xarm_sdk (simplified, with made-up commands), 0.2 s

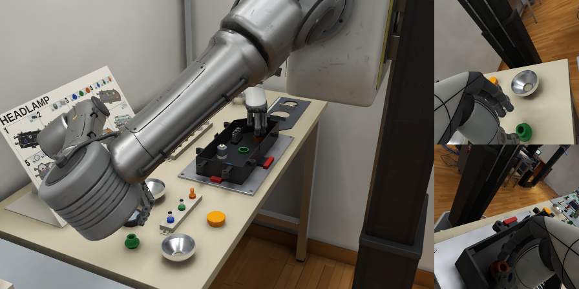R 335 -348 47, 0 0 -100, -44 90 0, 17, tips 16 33 134, 26 66 135, 7 66 135, -11 44 66. L 415 251 79, 0 0 -100, 78 63 0, 35, tips 14 -25 134, 26 -77 136, 7 -76 135, -11 -44 72. Base. Camera -113 905 694, 38 -80 -47, -90 -43 -1
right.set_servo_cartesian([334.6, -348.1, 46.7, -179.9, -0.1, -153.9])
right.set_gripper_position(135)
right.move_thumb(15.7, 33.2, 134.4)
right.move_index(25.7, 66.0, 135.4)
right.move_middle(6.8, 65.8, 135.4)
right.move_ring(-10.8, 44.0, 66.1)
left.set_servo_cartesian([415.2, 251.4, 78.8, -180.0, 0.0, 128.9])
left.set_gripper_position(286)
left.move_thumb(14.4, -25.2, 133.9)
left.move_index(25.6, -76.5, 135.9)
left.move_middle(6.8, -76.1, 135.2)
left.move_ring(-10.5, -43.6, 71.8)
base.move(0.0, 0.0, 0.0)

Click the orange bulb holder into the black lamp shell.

right.set_servo_cartesian([335.0, -347.7, 45.9, -179.9, -0.2, -153.9])
right.move_thumb(15.7, 32.2, 134.4)
right.move_index(24.7, 66.0, 135.4)
right.move_middle(6.8, 66.8, 135.4)
right.move_ring(-10.8, 44.4, 64.4)
left.set_servo_cartesian([415.2, 250.6, 63.2, -180.0, 0.0, 128.9])
left.set_gripper_position(289)
left.move_thumb(14.2, -25.0, 133.9)
left.move_index(25.6, -77.0, 136.2)
left.move_middle(6.8, -76.3, 135.2)
left.move_ring(-10.5, -43.6, 72.1)
base.move(0.1, 0.1, 0.0)
